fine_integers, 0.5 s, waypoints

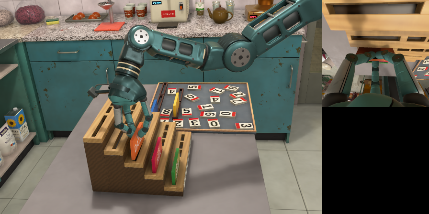R 558 343 155, -10 5 -99, -32 -95 -2, 6, tips 0 -9 150, 8 4 150, -14 8 153. Base. Camera 179 1066 644, 34 -82 -46, -93 -35 -6
55785,34314,15508,-30622,4993,1600,595,0,-887,15044,765,442,15007,-1395,805,15328,0,0,0

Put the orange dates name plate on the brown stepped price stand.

55797,34164,14580,-30871,4913,1422,0,0,-328,14758,12,-31,14537,97,-90,14508,4,0,3
